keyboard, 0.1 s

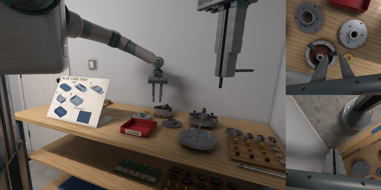R 158 20 318, 0 100 0, -42 0 91, 4. L 100 278 1102, -1 100 0, -100 -1 1, 34. Base. Camera 390, 0 21 98, 100 -1 0

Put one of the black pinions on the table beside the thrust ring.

R> a1 x4 L> f2
